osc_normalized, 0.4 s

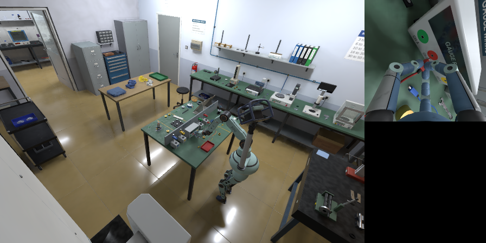R 628 1 56, 76 -3 -65, 29 -87 38, 5, tips 0 -13 145, 4 3 142, -12 8 145. Base. Camera -149 1499 1551, 45 -66 -61, -80 -59 5

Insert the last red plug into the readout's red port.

[0.091, -0.006, 0.006, -0.001, -0.011, -0.027, 1.00, 0.000, 0.000, 0.000, 0.007, 0.007, 0.006, 0.004, -0.008, 0.000, 0.000, 0.000, 0.000]
